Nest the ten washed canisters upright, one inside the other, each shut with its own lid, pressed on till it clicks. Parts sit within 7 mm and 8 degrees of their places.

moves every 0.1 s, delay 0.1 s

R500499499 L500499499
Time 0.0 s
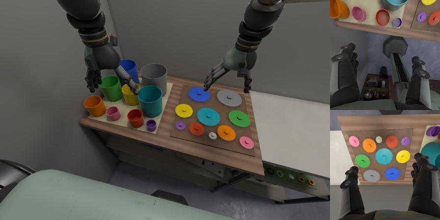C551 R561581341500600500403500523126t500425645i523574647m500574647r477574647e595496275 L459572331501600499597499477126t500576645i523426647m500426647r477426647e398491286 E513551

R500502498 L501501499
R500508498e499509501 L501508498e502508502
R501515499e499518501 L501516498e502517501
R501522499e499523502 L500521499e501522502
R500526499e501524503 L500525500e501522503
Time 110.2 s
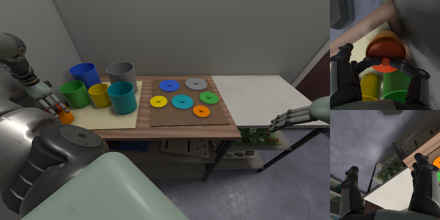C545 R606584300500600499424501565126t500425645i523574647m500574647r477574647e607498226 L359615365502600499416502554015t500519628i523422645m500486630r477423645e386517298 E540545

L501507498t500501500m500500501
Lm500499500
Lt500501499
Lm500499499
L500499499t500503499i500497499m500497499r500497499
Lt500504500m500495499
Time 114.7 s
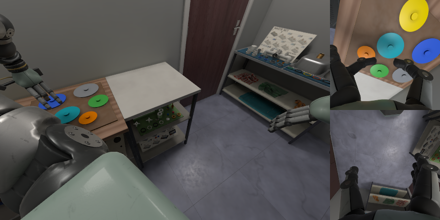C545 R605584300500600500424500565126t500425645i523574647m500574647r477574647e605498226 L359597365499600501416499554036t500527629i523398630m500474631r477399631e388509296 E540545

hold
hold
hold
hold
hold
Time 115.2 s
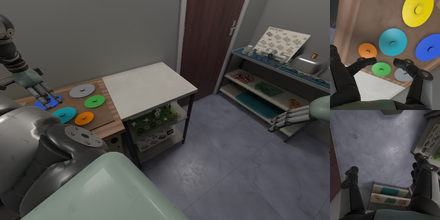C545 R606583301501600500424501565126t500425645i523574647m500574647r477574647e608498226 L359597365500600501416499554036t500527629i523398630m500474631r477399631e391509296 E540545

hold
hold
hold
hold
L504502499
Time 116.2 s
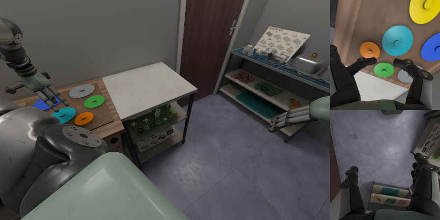C545 R606584301500600500424500565126t500425645i523574647m500574647r477574647e607498226 L365603365499600501416499554036t500527629i523398630m500474631r477399631e388511295 E540545

L534538504
L533537503
L528531502
L522524501
L515516501
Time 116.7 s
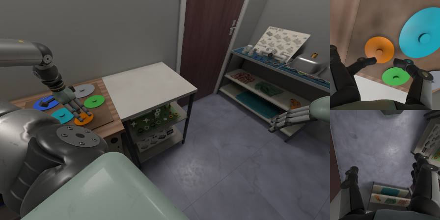C545 R606584301500600499424501565126t500425645i523574647m500574647r477574647e607498226 L382624368499600500416499554036t500527629i523398630m500474631r477399631e384520298 E540545

L509509499
L504504499
hold
hold
hold
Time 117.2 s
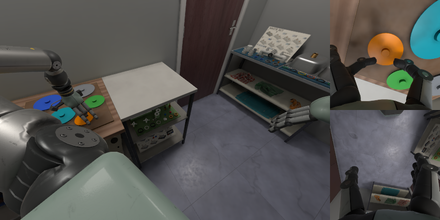C545 R606584301500600500424500565126t500425645i523574647m500574647r477574647e607498226 L386629368500600500416499554036t500527629i523398630m500474631r477399631e384523300 E540545

L500502498
L500506498
L500511498
L500514497t500498500m500502500r500498498
L500514497t500495500m500505500
L500511498m500505500
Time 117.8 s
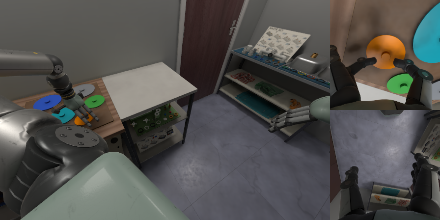C545 R606584301500600500424500565126t500425645i523574647m500574647r477574647e607498226 L386634368500600500416499554035t500527629i523398630m500474631r477399631e384525301 E540545

L500508499t500496500m500505500r500498498
L500504499t500497500m500505500
L500503499
Lt500497500m500504500
Lt500497500m500504500
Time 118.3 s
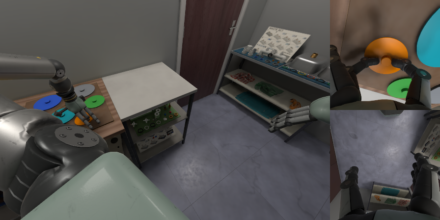C545 R606584301500600500424500565126t500425645i523574647m500574647r477574647e607498227 L386637368499600501416499554024t500523629i523398630m500481630r477400632e384526303 E540545

Lm500504501
L501503498t500502501m500504501
Lt500499499m500503499
Lt500492497i500504503m500511495r500501500
Lt500486494i500506505m500518490r500503503
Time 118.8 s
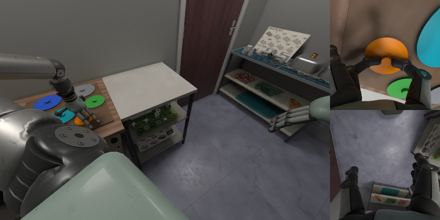C545 R606584301500600500424500565126t500425645i523574647m500574647r477574647e607498227 L386637368499600501416499554020t500523628i523398630m500485629r477400632e384526303 E540545

Lt500485494i500506505m500519489r500506504
Lt500486494i500506505m500520489r500505504
Lt500486494i500506505m500521488r500506504
Li500507505r500507504
Li500507504
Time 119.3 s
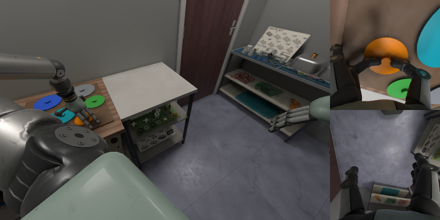C545 R606584301500600500424500565126t500425645i523574647m500574647r477574647e607498227 L386638368500600501416499554017t500520627i523406636m500485629r477407637e384526303 E540545

Li500505503r500507504
Lt500486493i500506504r500507504
L500501498i500507504r500507504
L499497499
L499490499i500505503r500507504
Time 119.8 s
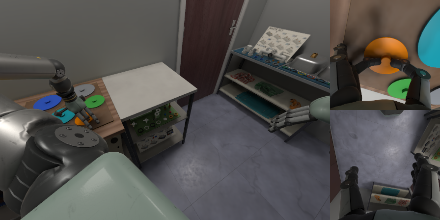C545 R606584301500600500424500565126t500425645i523574647m500574647r477574647e607498227 L386637368501600500416500554017t500520628i523412640m500485630r477413640e384526303 E540545

L499480499i500505503m500522486r500507504
L500472498i500505502r500506503
L500465498i500503501e500490490
L500459499
L500456499i500503501
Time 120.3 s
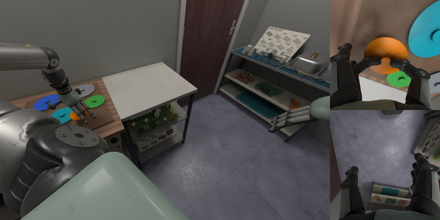C545 R606584300500600500424500565126t500425645i523574647m500574647r477574647e607498226 L386624368500600501416499554017t500519628i523420644m500485630r477421645e384522299 E540545

L500455499
L500455499e511476495
L500458498e515472496
L500464498e513478498
L500471499
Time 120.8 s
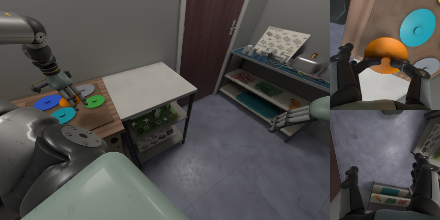C545 R606584301500600500424501565126t500425645i523574647m500574647r477574647e607498226 L386600368499600501416499554017t500519628i523422645m500485630r477422645e389510294 E540545

L500480499
L499487498
L500494499
hold
hold
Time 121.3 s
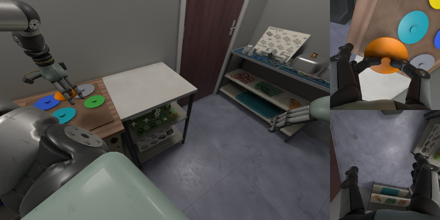C545 R606584301500600500424501565126t500425645i523574647m500574647r477574647e607498226 L386592368500600501416499554017t500519628i523422645m500485630r477422645e392505293 E540545

hold
B499502502
B495507506
B489515513
B483524521
B478531527
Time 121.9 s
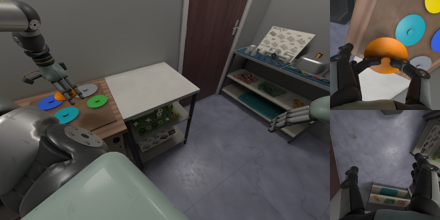C545 R605584301500600500424500565126t500425645i523574647m500574647r477574647e605498226 L386592368499600500416499554017t500519628i523422645m500485630r477422645e390505294 E540545

B473537533
B469543538
B465548543
B462550545
B460552548
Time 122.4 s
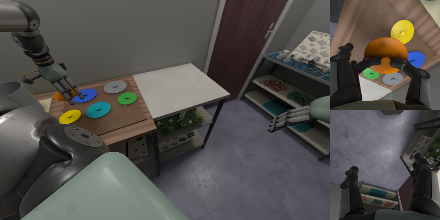C545 R606584300500600499424500565126t500425645i523574647m500574647r477574647e606498226 L386593368499600500416499554017t500519628i523422645m500485630r477422645e391505293 E540545

B459554549
B460554549
Lt500487494m500522485 B461552548
B463550546
B465547543
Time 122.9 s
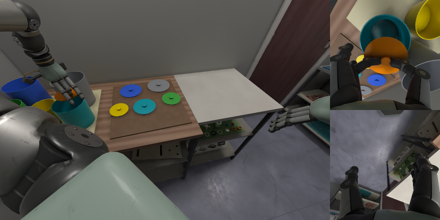C545 R606583300500600499424501565126t500425645i523574647m500574647r477574647e607498226 L386593368500600500416500554017t500519628i523422645m500485630r477422645e392505293 E540545

B469542538
B473536533
B478531528
L502498498 B483524521
B489516514
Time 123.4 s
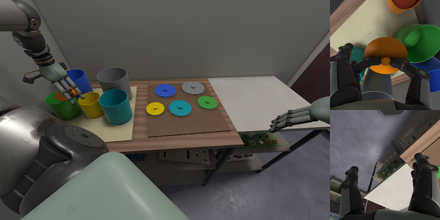C545 R607583300500600499424501565126t500425645i523574647m500574647r477574647e608498226 L387593368500600501416500554017t500519628i523422645m500485630r477422645e393505293 E540545

B494508507
hold
hold
hold
hold
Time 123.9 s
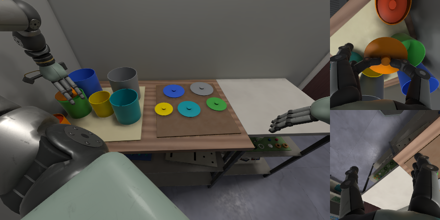C545 R607584300500600499424500565126t500425645i523574647m500574647r477574647e607498226 L387592368499600501416499554017t500519628i523422645m500485630r477422645e392505293 E540545

hold
hold
hold
hold
L498499495
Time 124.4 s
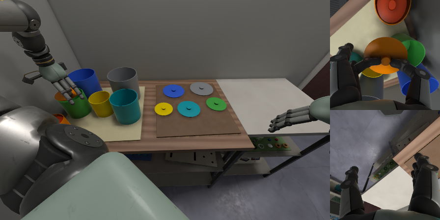C545 R606584301500600499424501565126t500425645i523574647m500574647r477574647e607498226 L386593368500600500416499554017t500519628i523422645m500485630r477422645e392505293 E540545

L494501492
L489504487
L484506481
L480509475500499500500
L478513472
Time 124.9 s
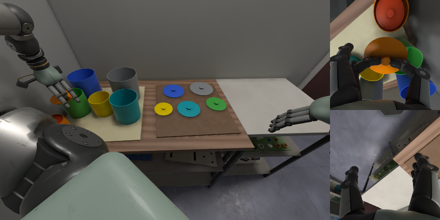C545 R606584301500600499424500565126t500425645i523574647m500574647r477574647e607498226 L382595363500600501416499554017t500519628i523422645m500485630r477422645e390505289 E540545

L478518473
L481522476
L486522482
L491520487m500523484
L495514492500499500500
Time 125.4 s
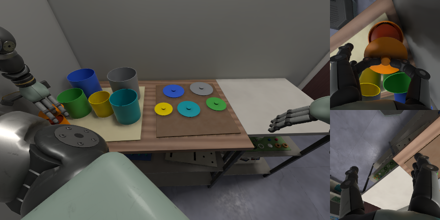C545 R606584301500600500424500565126t500425645i523574647m500574647r477574647e607498226 L371605350500600501415499553017t500519628i523422645m500485630r477422645e386509280 E540545

L498509496
L499504498
hold
hold
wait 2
L499500495
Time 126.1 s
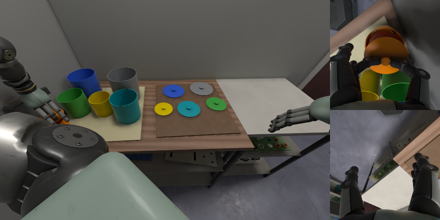C545 R606584301500600500424500565126t500425645i523574647m500574647r477574647e607498226 L369610348500600500415500553017t500519628i523422645m500485630r477422645e385511279 E540545

L498502492
L498505490
L498508490
L499509494
L500508497
